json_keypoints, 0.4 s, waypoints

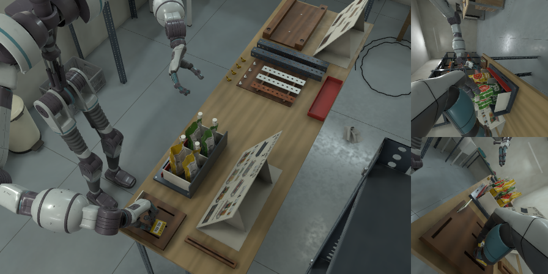R 682 -347 22, 34 6 -94, -2 100 6, 3, tips 21 41 153, 24 75 155, 9 55 93. L 535 233 204, 82 -6 -58, 8 100 0, 89, tips 21 -3 153, 30 -113 154, 6 -113 154. Base. Camera 1216 -813 1499, -30 51 -81, 87 50 -1
{"right": {"points": [640.7, -355.0, 134.5, 682.1, -358.8, 21.4, 681.6, -336.0, 22.7], "thumb": [20.9, 41.3, 153.3], "index": [24.1, 74.5, 155.1], "middle": [8.7, 54.5, 92.7]}, "left": {"points": [436.9, 241.0, 273.5, 539.1, 287.9, 204.7, 530.3, 178.8, 204.2], "thumb": [21.1, -2.9, 153.3], "index": [30.1, -112.7, 154.4], "middle": [5.8, -112.8, 154.1]}, "base": [0.0, 0.0, 0.000]}

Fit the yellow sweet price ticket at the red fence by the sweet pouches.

{"right": {"points": [700.0, -348.3, 134.8, 740.2, -356.0, 21.4, 741.8, -332.3, 22.9], "thumb": [21.6, 40.1, 153.3], "index": [24.1, 75.1, 155.1], "middle": [8.7, 54.7, 92.9]}, "left": {"points": [437.8, 241.2, 273.0, 540.0, 288.0, 204.0, 531.2, 179.0, 203.7], "thumb": [21.2, -3.1, 153.3], "index": [30.2, -112.9, 154.4], "middle": [5.9, -113.0, 154.1]}, "base": [0.0, -0.1, 0.000]}
